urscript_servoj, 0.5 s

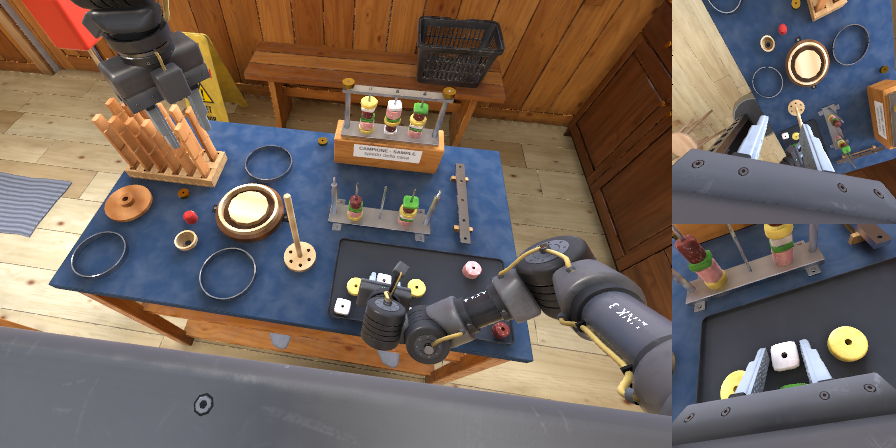R joints 50 11 -131 99 45 -90 -90, 427 -74 20, 70 -7 -71, -11 -99 0, 44. L joints 134 36 -127 118 -66 26 -142, 466 280 421, 0 0 -100, 78 -62 0, 44. Torso joints 875. Base. Head 7 58. Camera 118 8 756, 53 6 -85, 12 -99 0
servoj([0.8774, 0.1961, -2.2782, 1.7216, 0.7787, -1.5650, -1.5795]) # right
rq_move(153) # right
servoj([2.3357, 0.6244, -2.2180, 2.0575, -1.1552, 0.4607, -2.4837]) # left
rq_move(152) # left
set_torso([0.875])
set_base([0.000, 0.000, 0.0000])
set_head([0.1222, 1.0125])

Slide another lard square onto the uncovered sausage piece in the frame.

servoj([0.8795, 0.1962, -2.2792, 1.7247, 0.7788, -1.5668, -1.5787]) # right
rq_move(185) # right
set_base([0.000, 0.000, 0.0004])
set_head([0.1211, 1.0119])
